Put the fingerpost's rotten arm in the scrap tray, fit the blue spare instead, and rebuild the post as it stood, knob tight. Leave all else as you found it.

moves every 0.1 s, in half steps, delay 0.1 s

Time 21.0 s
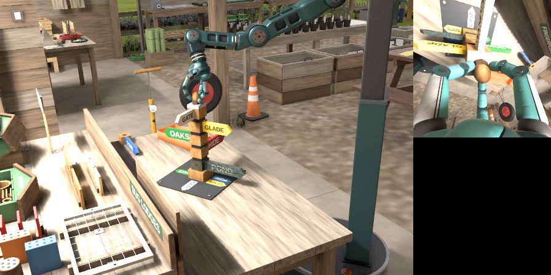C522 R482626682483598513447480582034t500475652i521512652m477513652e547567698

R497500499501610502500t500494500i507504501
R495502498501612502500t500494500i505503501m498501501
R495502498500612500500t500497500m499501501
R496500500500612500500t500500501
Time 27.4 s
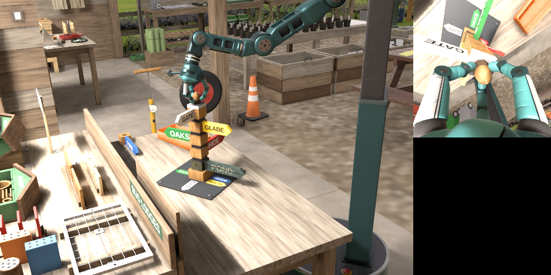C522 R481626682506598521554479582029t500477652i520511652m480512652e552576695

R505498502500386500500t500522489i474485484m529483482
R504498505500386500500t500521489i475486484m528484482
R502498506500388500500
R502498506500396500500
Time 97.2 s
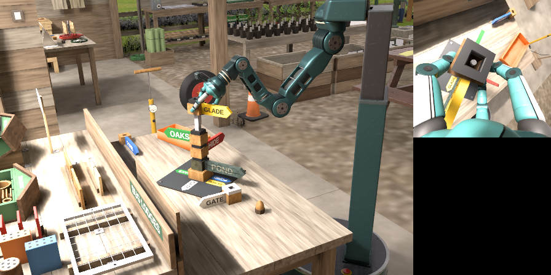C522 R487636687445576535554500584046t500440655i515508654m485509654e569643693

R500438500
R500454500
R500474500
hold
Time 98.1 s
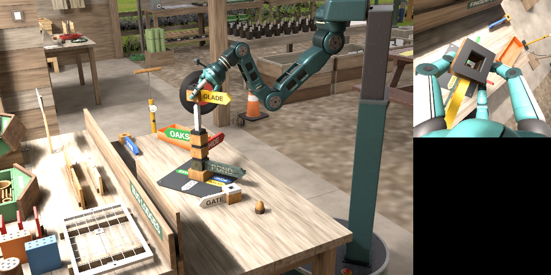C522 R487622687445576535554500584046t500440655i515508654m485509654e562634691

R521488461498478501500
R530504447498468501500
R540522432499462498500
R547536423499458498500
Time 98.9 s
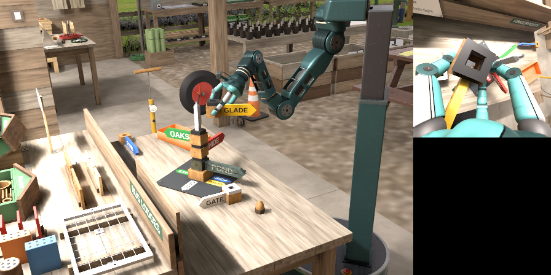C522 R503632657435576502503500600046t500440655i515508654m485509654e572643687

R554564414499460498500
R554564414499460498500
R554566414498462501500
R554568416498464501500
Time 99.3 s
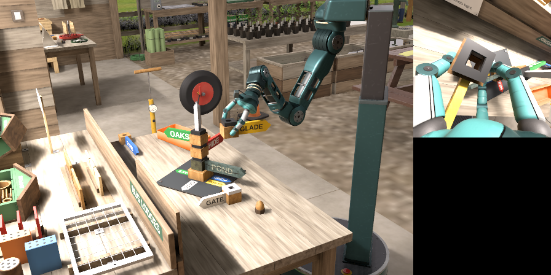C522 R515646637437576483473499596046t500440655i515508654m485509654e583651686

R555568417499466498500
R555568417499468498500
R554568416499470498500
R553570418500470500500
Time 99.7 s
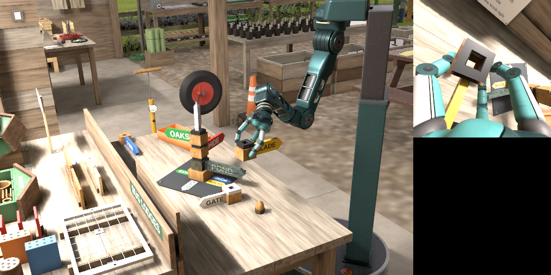C522 R527662618444576468450500587046t500440655i515508654m485509654e593655685

R554570420500472500500
R554572420499474498500
R554572420499476498500
R554572420500478500500
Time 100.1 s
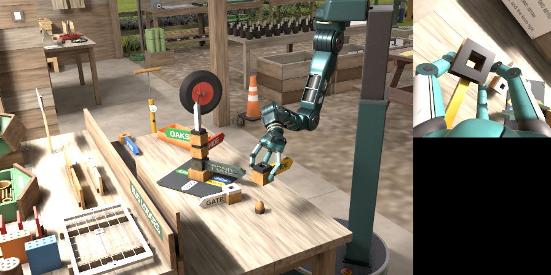C522 R539678600451576458434499575046t500440655i515508654m485509654e598656683

R554572420498480501500
R555572422497480499500
R554572426499482498500
R550568430500486500500
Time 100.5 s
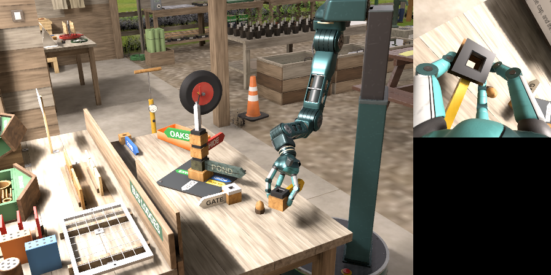C522 R552694582458576450423500564046t500440655i515508654m485509654e601655677

R544564439500490500500
R537556448499492498500
R522546470
R510536487
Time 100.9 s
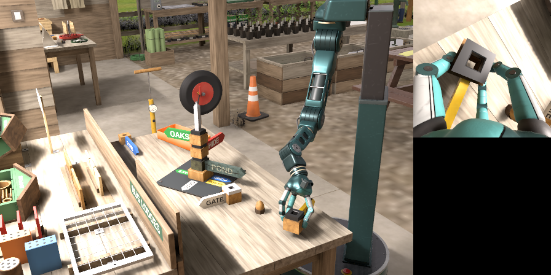C522 R561708570462576448419499558046t500440655i515508654m485509654e601650668

R501528497
R500518500
R498508501
hold
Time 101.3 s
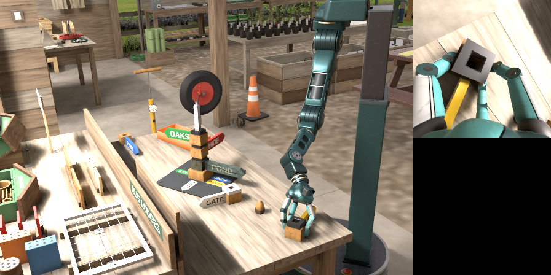C522 R562714569462576448419500558046t500440655i515508654m485509654e600648664

R500498500
hold
Rt500507500i502501500m498501500
Rt500481497i504502500m496502500
Rt500474494i505503500m495503500
Rt500471491
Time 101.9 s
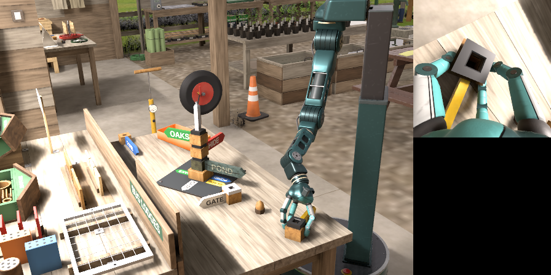C522 R562714569462576448419500558051t500437655i516509654m484509654e600648664

R500502500t500486496i501500500m499500500
Rt500497500i499500499
Rt500506504m501499499
Rt500508504
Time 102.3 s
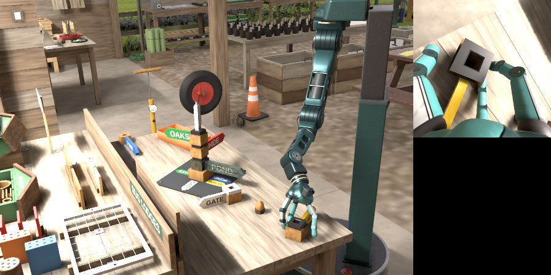C522 R562714569462576448419500558072t500411649i519511654m481511654e599648664

hold
Rt500504501
hold
hold
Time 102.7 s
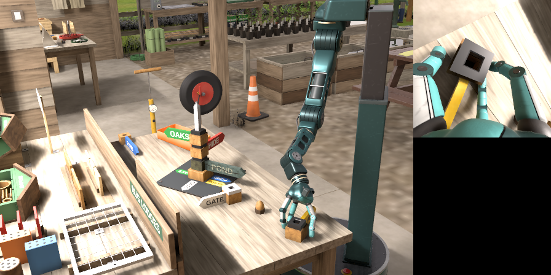C522 R562714569462576448419500558065t500419652i518510653m482511653e599648664

R499492509t500501500
R500484515
R506474521
R514466524
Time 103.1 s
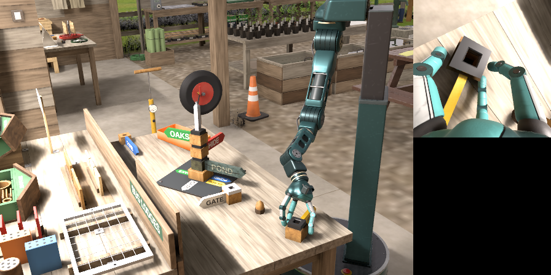C522 R562712571462576448419500558064t500421652i518510653m482511653e600650666

R516462530
R513458538500504500500
R491458558500514500500
R467460578497524499500
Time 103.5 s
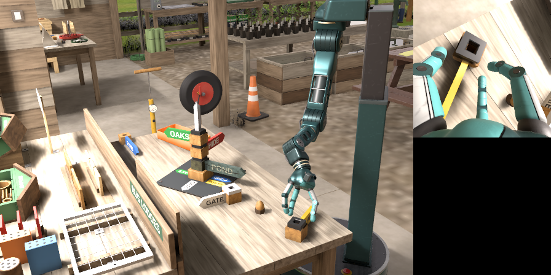C522 R564703579461576448420500560064t500421652i518510653m482511653e605655675

R448464590496532500500
R438466592496536500500
R433466590496538501500
R430466589498538501500
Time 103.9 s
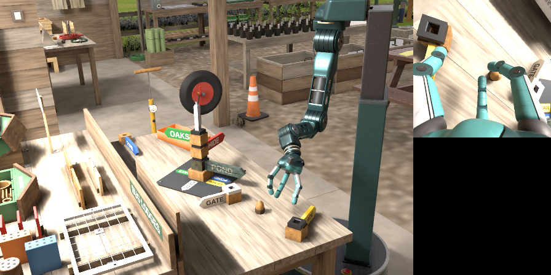C522 R552695599451575457437503577064t500421652i518510653m482511653e609661688

R430466589499538503500
R433466590499540503500
R433464590501540504500
R433462590501540504500
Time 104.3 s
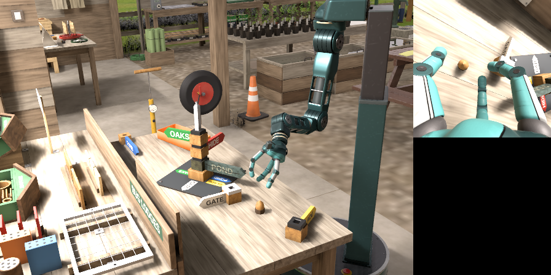C522 R539688616440574470458504591064t500421652i518510653m482511653e611662695

R433462590502540506500
R434462589502542506500
R437460590504542505500
R440458591504542505500
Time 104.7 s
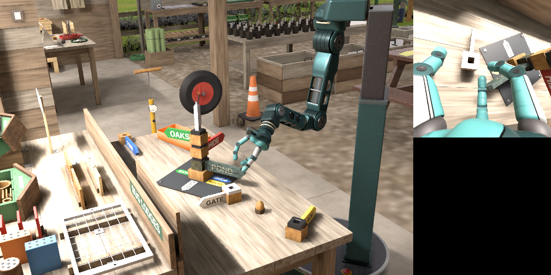C522 R524680637432573490487502599064t500421652i518510653m482511653e610662697

R441458590502544506500
R442458592502544506500
R445456593502544506500
R447456593502544506500
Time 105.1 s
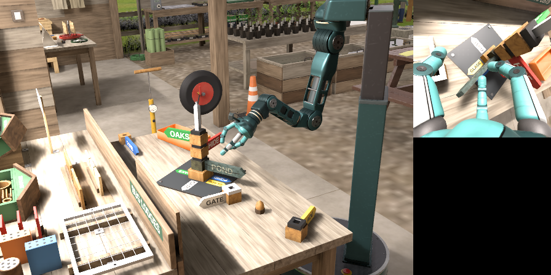C522 R511671658430571514520501598064t500421652i518510653m482511653e605661697

R449462587504540505500
R453470577504536505500
R462484556501526504500
R474496536501514502500
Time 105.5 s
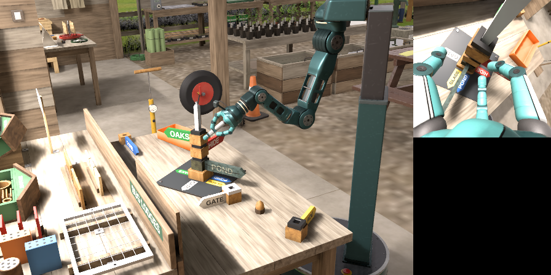C522 R499662679436568537550500586064t500421652i518510653m482511653e596659695

R486502519501506502500
hold
hold
hold
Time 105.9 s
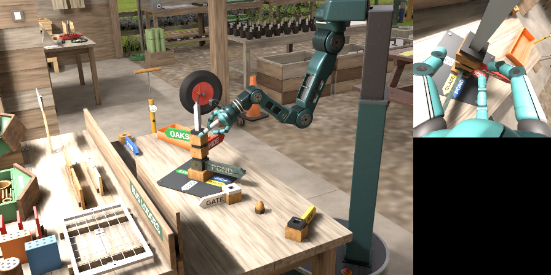C522 R496662683437567540554501584064t500421652i518510653m482511653e594658696

hold
R491510506
R483518511
R476524514
R476526514
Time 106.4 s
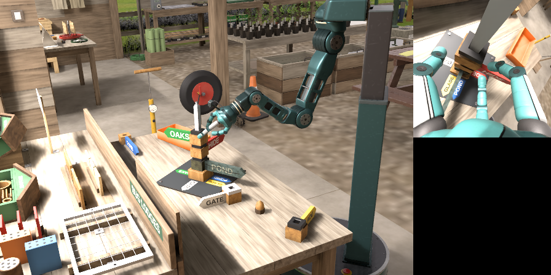C522 R494664684437567540554500584064t500421652i518510653m482511653e594658696

R476524514
R478522511500500500500
R481518507
R484512502
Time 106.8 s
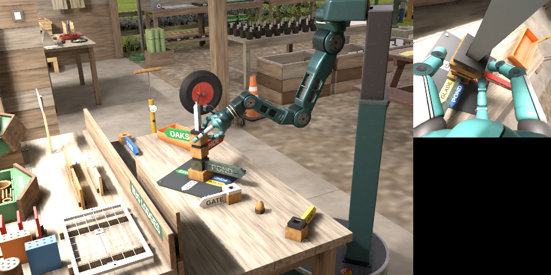C522 R489670686438567540554500584064t500421652i518510653m482511653e592657697

R491506499
hold
R500500500
hold
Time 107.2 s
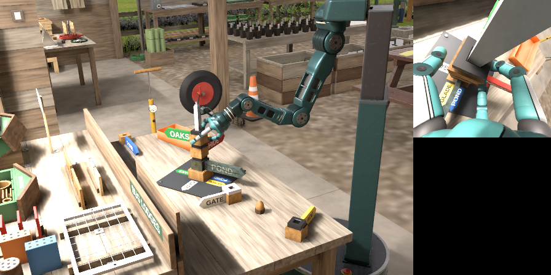C522 R487672687437567540554500584064t500421652i518511653m482511653e591657697

Rt500511501i494496500m506496500
Rt500532504
Rt500534502i494496499
Rt500531499i492496498m506496499
Rt500534497i489494496m509495497
